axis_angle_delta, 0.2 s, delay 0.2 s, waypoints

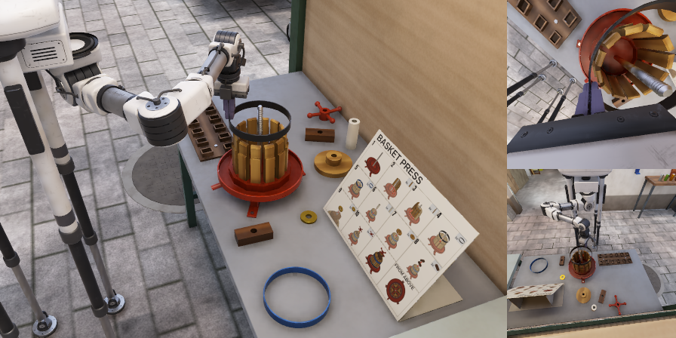R 626 -42 1001, -1 1 -100, 87 -50 -1, 2. Base. Camera 292 -1204 1798, 25 72 -64, 94 -34 -1

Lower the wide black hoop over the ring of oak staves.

position: 0.0 0.0 -1.3; rotation: -0.48 -0.88 -0.03 0.5; gripper: 0.0
base: 0.0 0.0 0.0
